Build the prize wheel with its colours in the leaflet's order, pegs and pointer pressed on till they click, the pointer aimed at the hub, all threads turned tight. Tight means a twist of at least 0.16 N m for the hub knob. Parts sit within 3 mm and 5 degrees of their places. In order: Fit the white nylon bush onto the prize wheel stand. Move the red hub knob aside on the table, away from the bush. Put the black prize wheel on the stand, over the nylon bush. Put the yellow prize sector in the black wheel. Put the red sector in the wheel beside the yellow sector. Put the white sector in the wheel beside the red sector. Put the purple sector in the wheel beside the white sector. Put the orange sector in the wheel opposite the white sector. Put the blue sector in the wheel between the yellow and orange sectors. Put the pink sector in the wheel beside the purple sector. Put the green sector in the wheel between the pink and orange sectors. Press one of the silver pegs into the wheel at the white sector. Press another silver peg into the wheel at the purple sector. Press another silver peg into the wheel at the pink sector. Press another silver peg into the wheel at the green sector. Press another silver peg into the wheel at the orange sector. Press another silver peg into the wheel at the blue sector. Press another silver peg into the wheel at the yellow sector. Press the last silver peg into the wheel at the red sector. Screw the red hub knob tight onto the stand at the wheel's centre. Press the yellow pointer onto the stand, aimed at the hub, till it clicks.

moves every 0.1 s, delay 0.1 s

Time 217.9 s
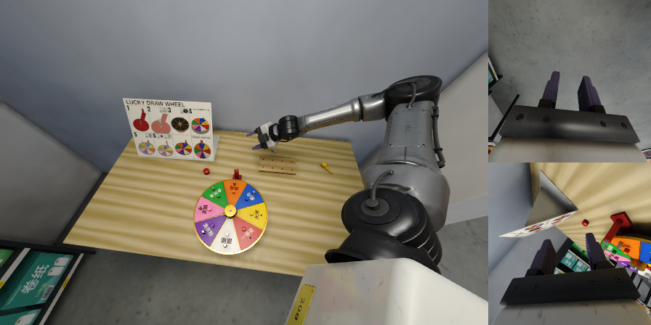C556 R511641377434570527545565439052e608569343 L412640192500600500600500493034e415576113 E444557

R533530554511511464500
R540536546506511462500
R545540538503511460500
R547541528499511459500
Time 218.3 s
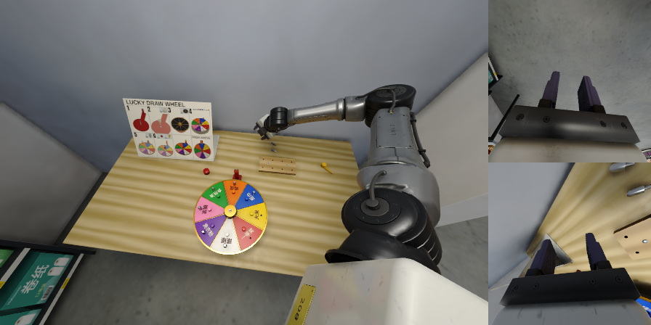C556 R526654399483588544566544438052e599579348 L412640192500600500600500493034e415576113 E444557

R546539520496511461500
R537532512496509469500
R526523506497507478500
R514513502498504488500
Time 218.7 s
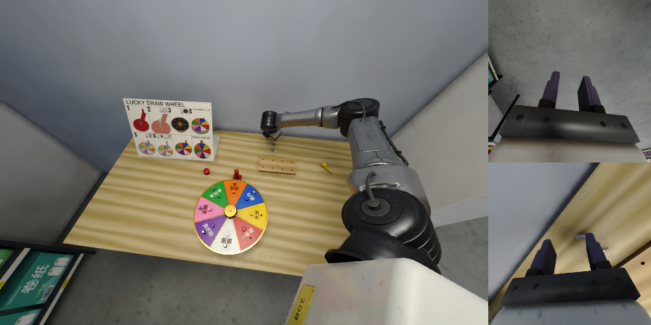C556 R543668407533586539569506428052e588591350 L412640192500600500600500493034e415576113 E444557

hold
hold
hold
hold
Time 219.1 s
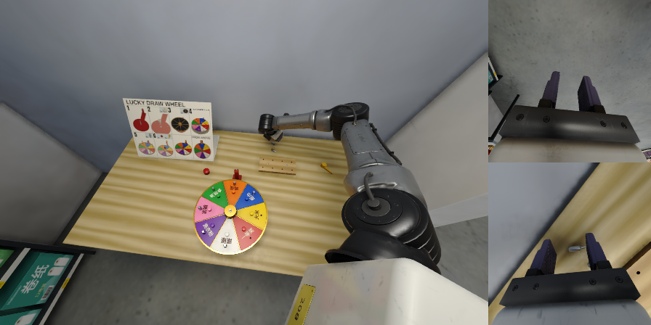C556 R545671407540584536568500426052e586592350 L412640192500600500600500493034e415576113 E444557

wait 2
R501503499
R501507497
R502511495500500499500
R502514495
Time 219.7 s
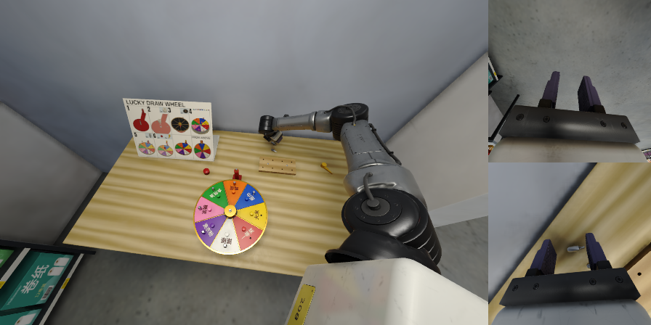C556 R546673406540584536567500426052e586593350 L412640192500600500600500493034e415576113 E444557

R502517497
R501517498
R500513498
R500508499
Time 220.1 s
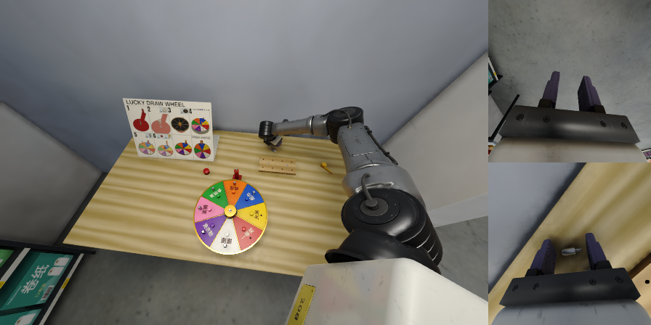C556 R546680405540584536567500426052e584596350 L412640192500600500600500493034e415576113 E444557

hold
hold
R500500500500500500480
hold
hold
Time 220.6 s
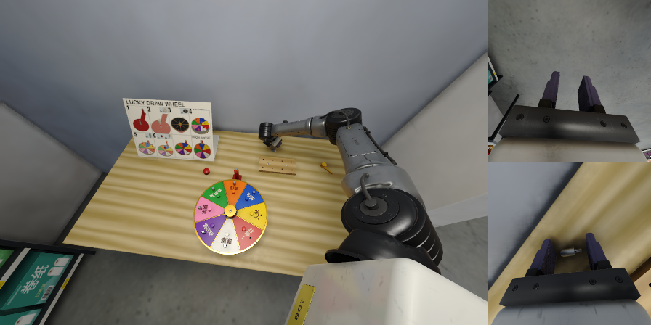C556 R546681405540584537567500426052e584597350 L412640192500600500600500493034e415576113 E444557

hold
hold
hold
hold
R500500500500500500496
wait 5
R500498500
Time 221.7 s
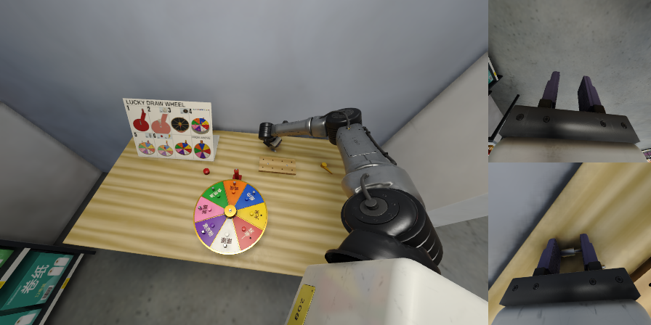C556 R546681405540584537567500426036e584597350 L412640192500600500600500493034e415576113 E444557

R499494500
R496487499
R491482496
R481480492
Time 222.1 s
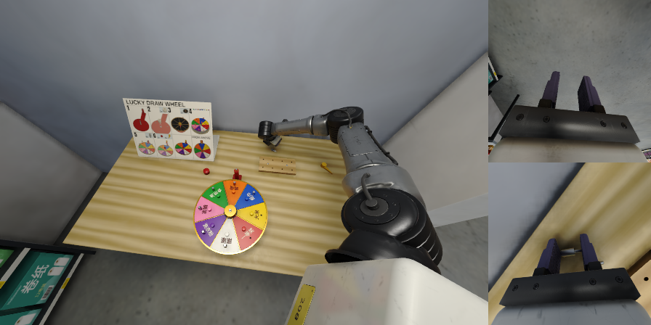C556 R544676404540584537568500426036e585595350 L412640192500600500600500493034e415576113 E444557

R470484487
R462496483
R460508483
R468517486
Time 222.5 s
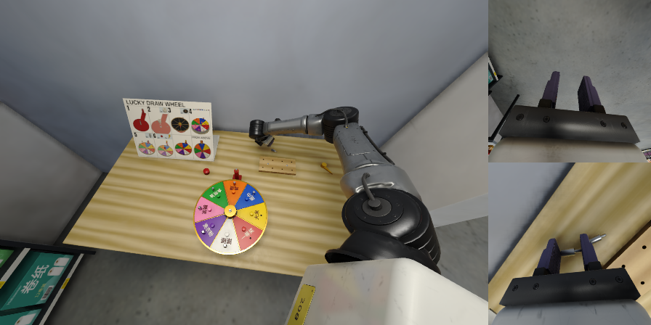C556 R530674398541584536567499426036e578598351 L412640192500600500600500493034e415576113 E444557

R478520490
R490517495
R497511498
R500505500
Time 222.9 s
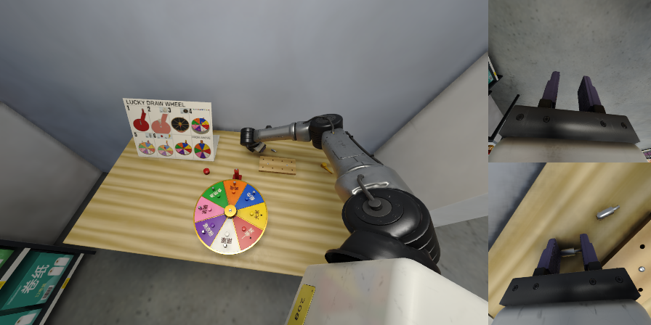C556 R524680395541584536567499426036e572604350 L412640192500600500600500493034e415576113 E444557

hold
hold
R500500500500500500517
hold
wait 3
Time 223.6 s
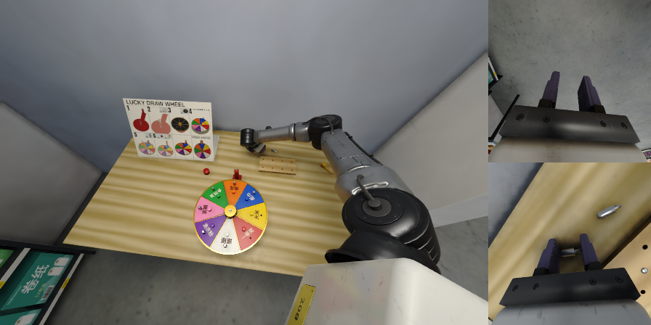C556 R524681395541584536567499426041e572604350 L412640192500600500600500493034e415576113 E444557

hold
hold
hold
hold
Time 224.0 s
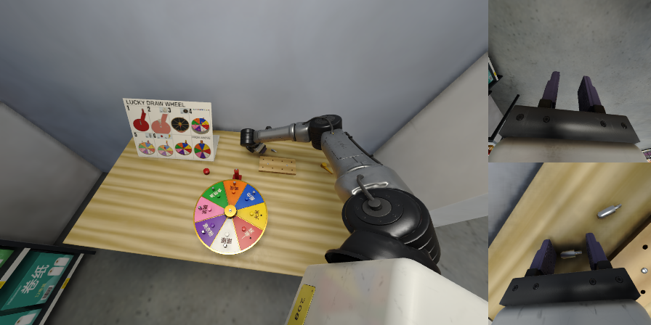C556 R524681395541584536567500426053e572604350 L412640192500600500600500493034e415576113 E444557

hold
hold
R500497500
R500494500500501500500
R500491500499506502500
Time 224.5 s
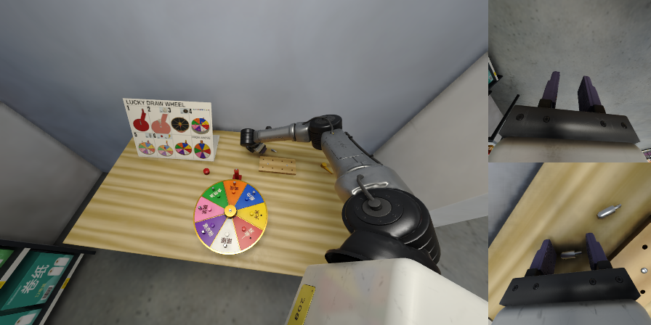C556 R524680395541584536567499426053e572603350 L412640192500600500600500493034e415576113 E444557

R499490500498512503476
R499492500496522506500
R498495500495530509500
R498497500496535510500
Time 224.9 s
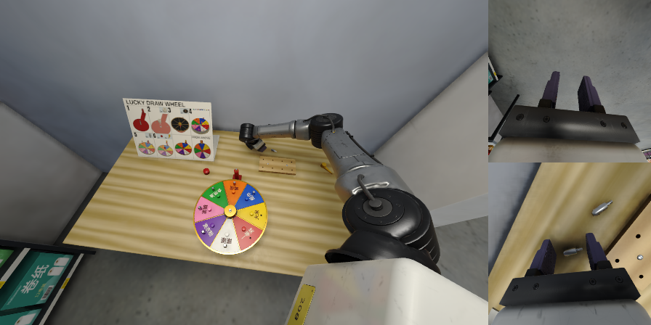C556 R524676395542588523548500412051e571603351 L412640192500600500600500493034e415576113 E444557

R497497500497538511500
R497498500498538512500
R496497501500538512500
R496497501502538512500
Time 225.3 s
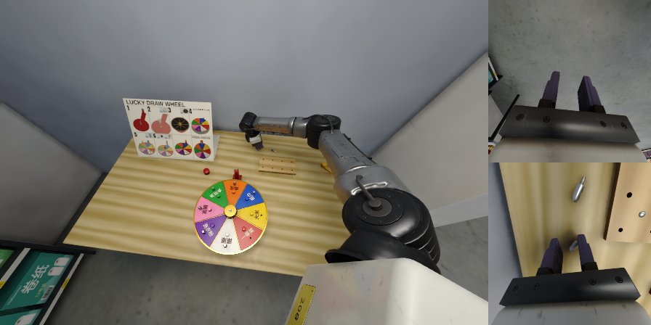C556 R522675395532595498494500400029e570604350 L412640192500600500600500493034e415576113 E444557

R496497502503538511500
R496497503505537510500
R496497503506534509500
R497498502505526507500
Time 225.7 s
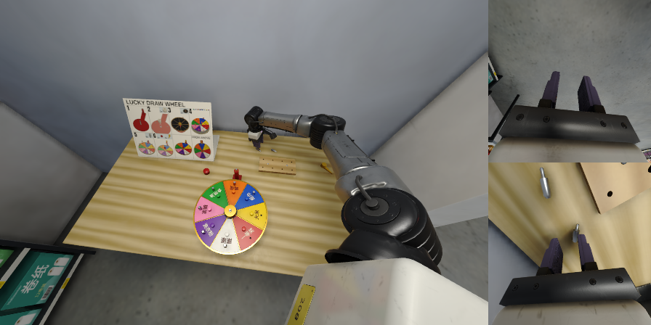C556 R520674396513599492443501418029e575603350 L412640192500600500600500493034e415576113 E444557

R498499502503517505500
R499499501501508502500
hold
R500500500500500500500
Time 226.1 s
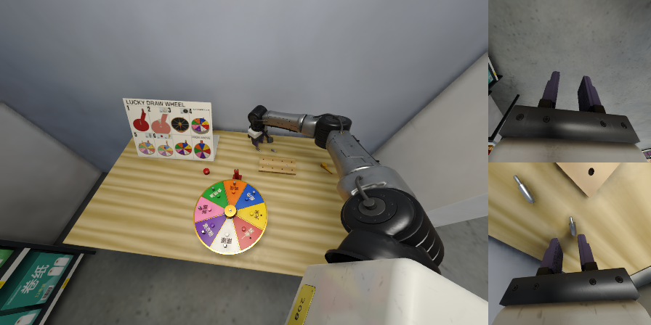C556 R520673397506600493426500433029e577603350 L412640192500600500600500493034e415576113 E444557

hold
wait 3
R499503499500499500500
R498507498500498500500
R497512497500498500500
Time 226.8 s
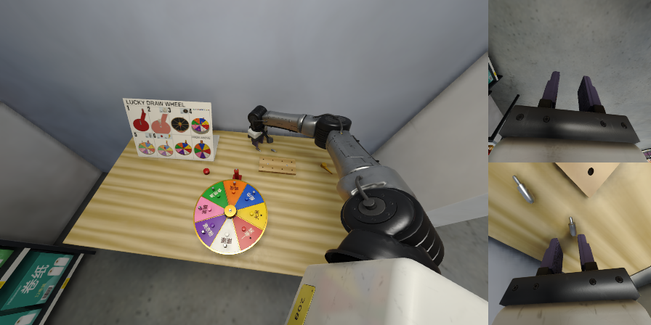C556 R519675396506600493427500431029e576604349 L412640192500600500600500493034e415576113 E444557

R496515497500498500500
R496516497
R498516498
R500512499
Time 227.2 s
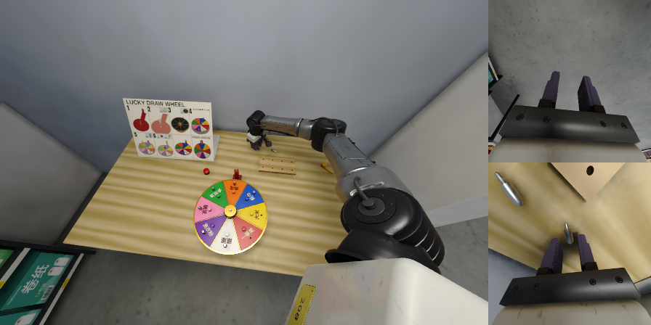C556 R518681395506600493428500430029e573607348 L412640192500600500600500493034e415576113 E444557

R500508500
hold
hold
R500501500500499500472
hold
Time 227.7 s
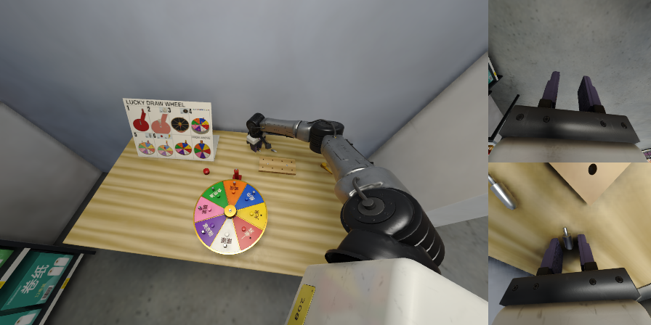C556 R518683395506600493428500430028e573608348 L412640192500600500600500493034e415576113 E444557

hold
hold
R499501499500500500500
hold
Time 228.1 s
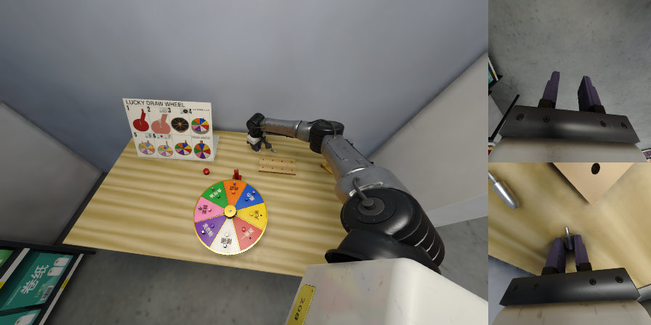C556 R518683395506600494429500430013e573608348 L412640192500600500600500493034e415576112 E444557

R499501499
hold
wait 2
R499498499
R499493499500499501500
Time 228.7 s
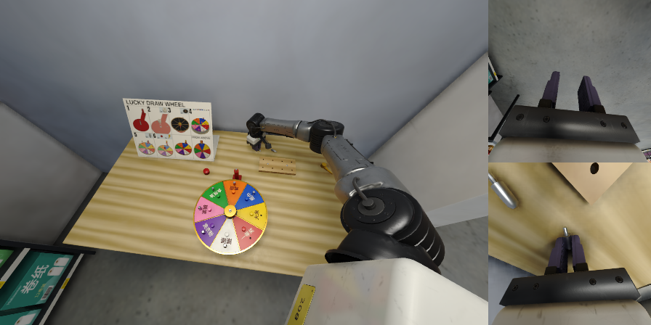C556 R518683395506600494429500430012e573608348 L412640192500600500600500493034e415576113 E444557

R498484499504495503500
R497475497508489507500
R493468490513479513500
R489464482517470519500
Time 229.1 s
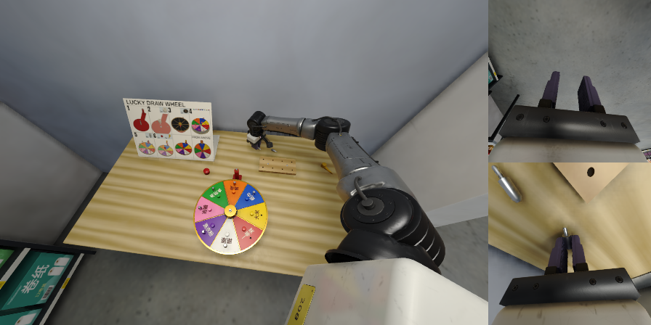C556 R517675394499600502438501422012e583601349 L412640192500600500600500493034e416576113 E444557

R486463469518465522500
R485464458517464524500
R487470447513465524500
R491476439509468522500
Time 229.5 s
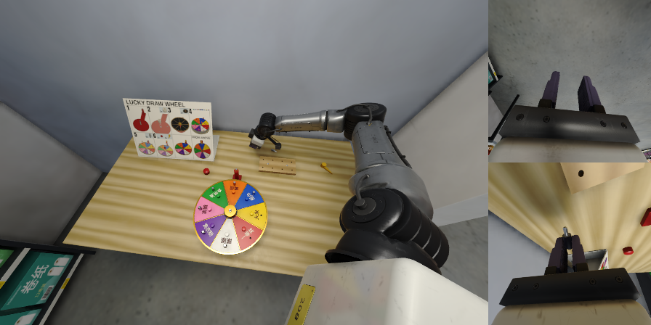C556 R511660380462591518481512403012e600583346 L412640192500600500600500493034e415576113 E444557

R494483434504472520500
R496488432500475520500
R499492432497478520500
R502494431494481519500
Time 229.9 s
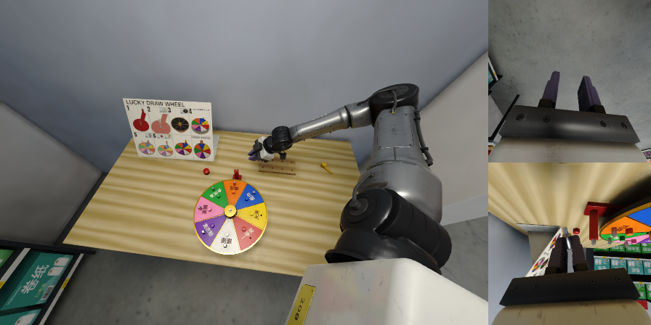C556 R508653352433574502516517403012e606571344 L412640192500600500600500493034e415576113 E444557

R504497431491485520500
R506499431489488521500
R508502430487492523500
R510504433485495524500
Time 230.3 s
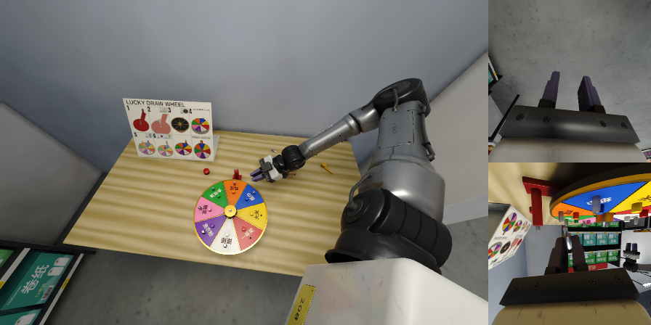C556 R510652324416550479531512406012e607573344 L412640192500600500600500493034e415576113 E444557

R512510442484500524500
R512515453485503522500
R509516469490503515500
R506514483494503509500
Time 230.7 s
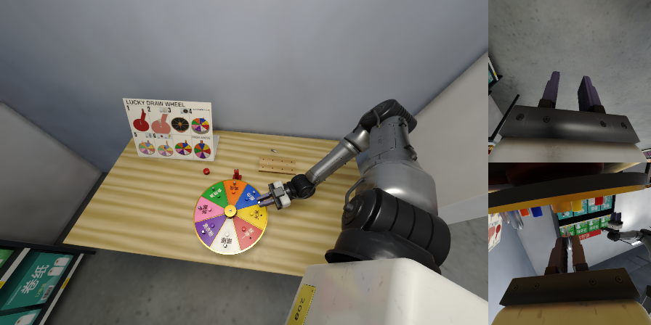C556 R515656301405515473528502404012e607591340 L412640192500600500600500493034e415576113 E444557

R503508494
hold
hold
hold
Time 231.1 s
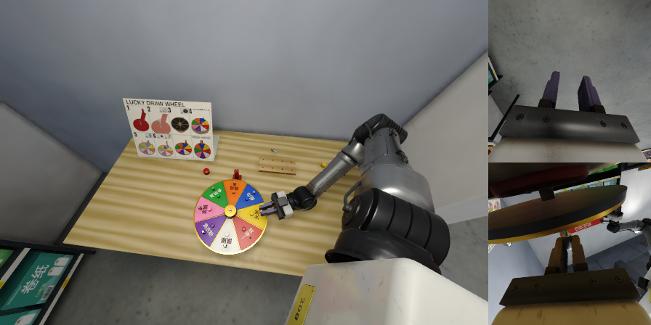C556 R516659298404509474526500403012e607595339 L412640192500600500600500493034e415576113 E444557

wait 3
R501501499
R502502498
R502503497
R502503498
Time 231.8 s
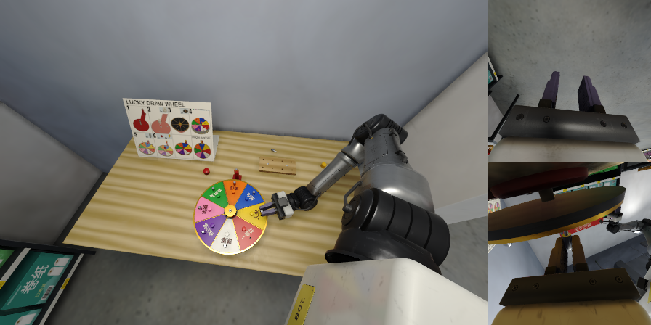C556 R517660297404509474526500403012e608595339 L412640192500600500600500493034e415576113 E444557

R501503499
R500504500
R499505500
R499505500
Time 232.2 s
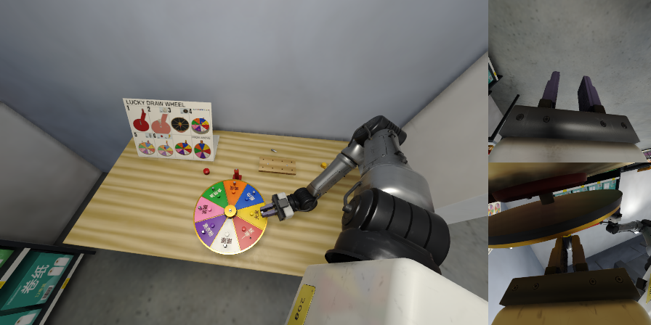C556 R517662297404509474526500403012e607597339 L412640192500600500600500493034e415576113 E444557

R500505500
R500505500
R500505500
R500505500500500500500
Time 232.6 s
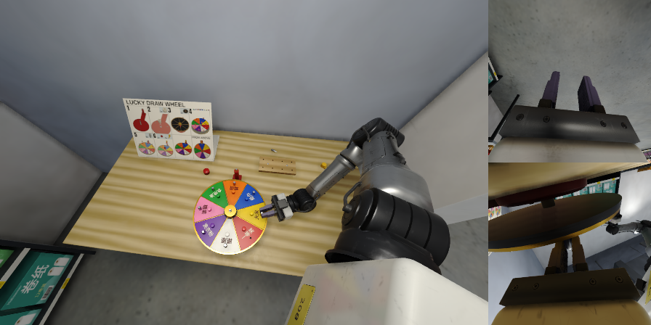C556 R517663297404509474526500403012e607598338 L412640192500600500600500493034e415576113 E444557

hold
hold
hold
R500504500
R500506500
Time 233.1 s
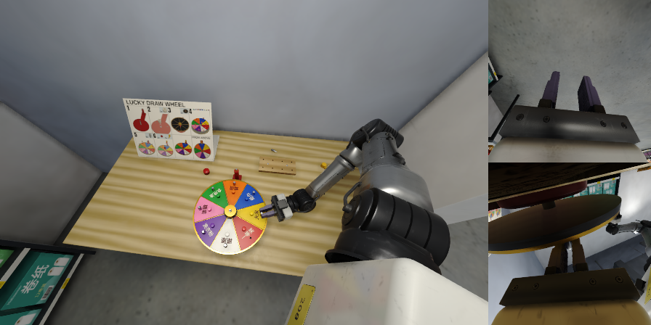C556 R517664297404508474526500403012e607599338 L412640192500600500600500493034e415576113 E444557

R500507500
R500508500
R500506499
hold
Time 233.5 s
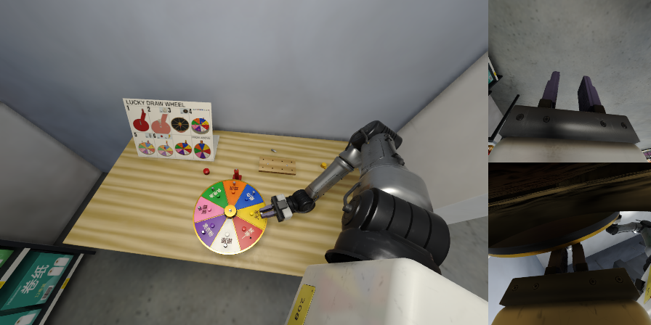C556 R517665297404507474526500403012e607600337 L412640192500600500600500493034e415576113 E444557

hold
R500503500
R500502501
R500500505
R500499511
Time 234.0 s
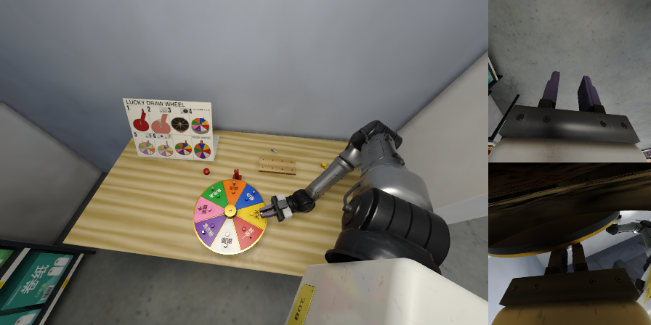C556 R517665298404508474526500403012e607600338 L412640192500600500600500493034e415576113 E444557

R499498518
R498498522
R496499524
R494500525
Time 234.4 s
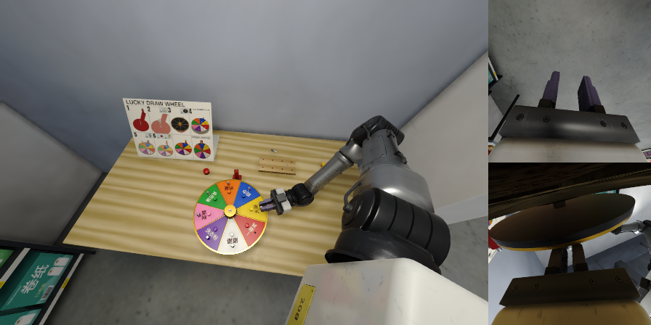C556 R516665306404509474526500403012e606596340 L412640192500600500600500493034e415576113 E444557

R492500525
R490500524
R490500521
R490500517
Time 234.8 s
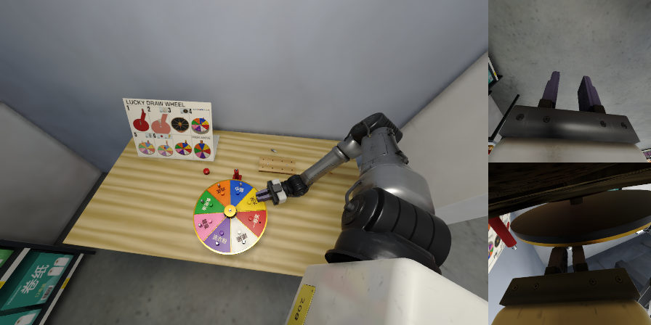C556 R513665316404509474526500403012e605595341 L412640192500600500600500493034e415576113 E444557

R492500512
R495500508
R498500504
hold
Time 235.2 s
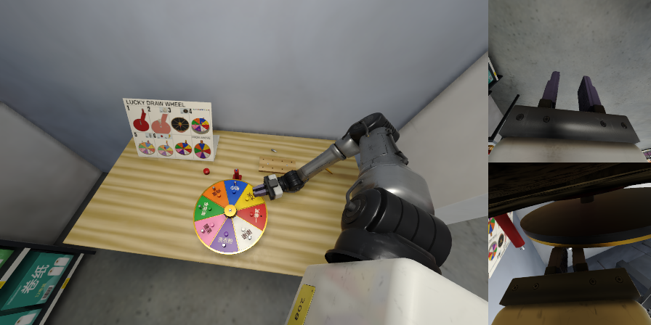C556 R510665320404509474526500403012e604596341 L412640192500600500600500493034e415576113 E444557

R500500501
hold
R500500501500500500516
hold
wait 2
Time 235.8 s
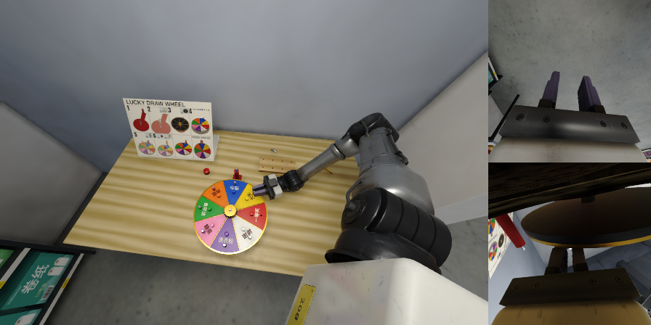C556 R510665320404509474526500403019e604596341 L412640192500600500600500493034e415576113 E444557

hold
hold
R500500499
hold
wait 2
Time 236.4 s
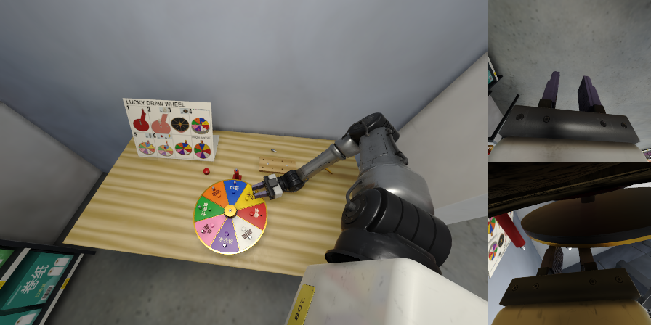C556 R510665320404509474526500403028e604596341 L412640192500600500600500493034e415576113 E444557

R502498501
R504496502
R507494508501502496500
R510495516502504491500
R513499529503507484500
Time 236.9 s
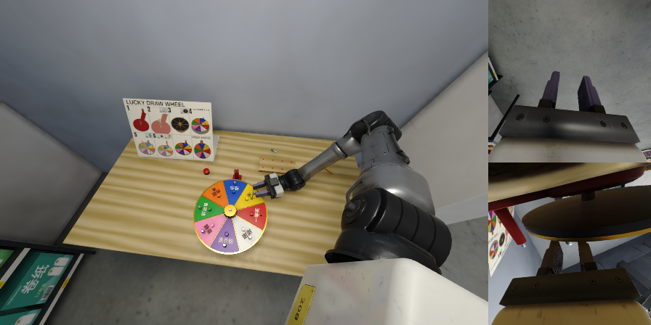C556 R512663322404513476524500403028e605590342 L412640192500600500600500493034e415576113 E444557

R515504541504510477500
R516508550504512471500
R517510551504513469500
R513507536502510477500
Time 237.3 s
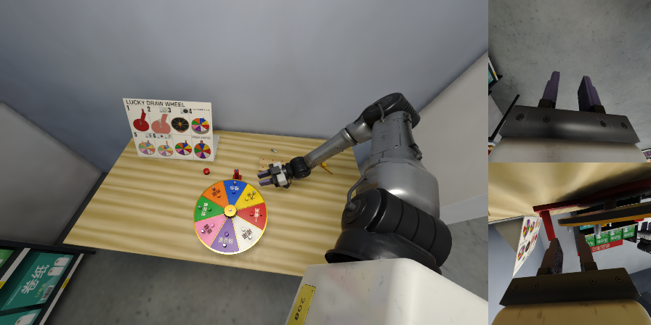C556 R519665340412547492509499400028e607575344 L412640192500600500600500493034e415576113 E444557

R508504519500505487500
R504503512500503492500
R503503512500503493500
R504502512500503493500
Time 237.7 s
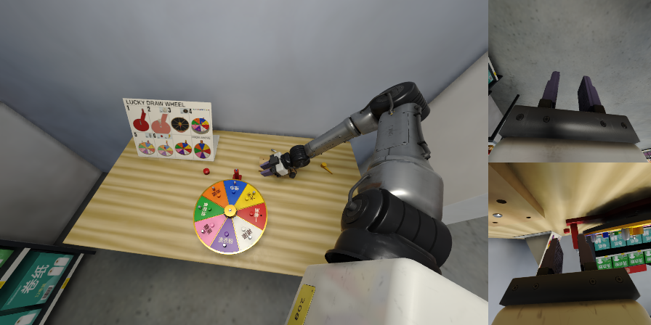C556 R522667349423564499500499400028e607572344 L412640192500600500600500493034e415576113 E444557

R504502511500503493500
R504502511500503493500
R505502512501503493500
R505502513501503493500e496495502 Le500501500
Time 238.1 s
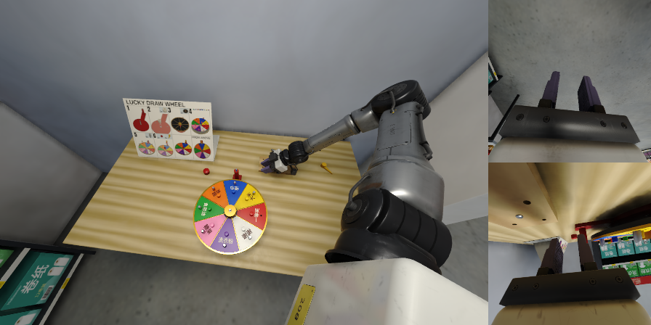C556 R524668354430571502496499400028e607571344 L412640192500600500600500493034e415576113 E444557

R505502514500503493500e496496503
R506504515499504491500e494496503 Le500496500
R506504518498505489500e491495505 Le499497499
R506503519498505488500e494497503
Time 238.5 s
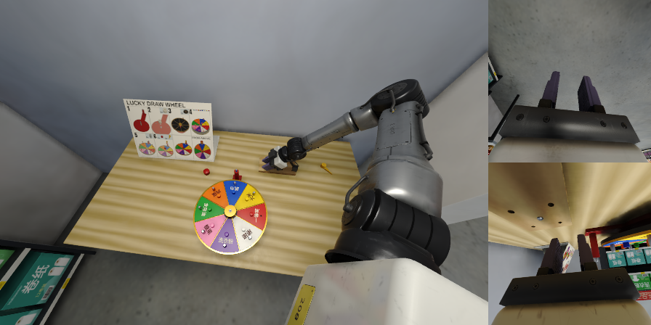C556 R527670360439579506490500400028e605570345 L412641192500600500600500493034e415577113 E444557

R507503521498505487500
R507503520498505488500
R510504526498506484500
R515506536496509478500
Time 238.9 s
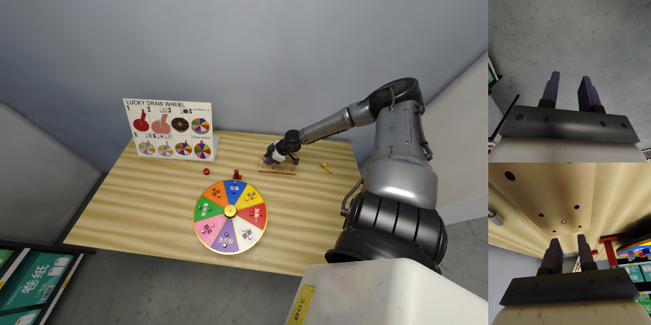C556 R530671368455589507483499402028e605574345 L412640192500600500600500493034e415576113 E444557

R518506543494512474500e499552493
R519506544493513472500
R516505540492511474500
R511504529494508480500
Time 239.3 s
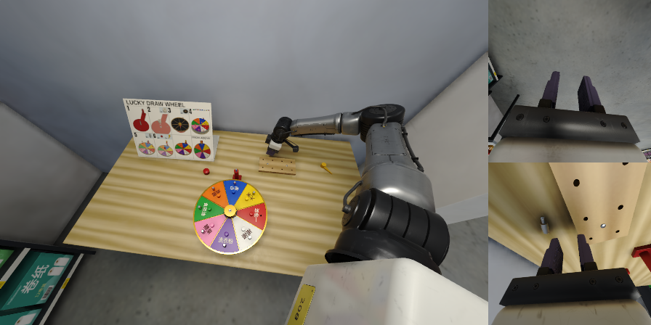C556 R537673386492600502466499406028e601596343 L412640192500600500600500493034e415576113 E444557

R507502518496505487500
R504501509499503493500
hold
hold
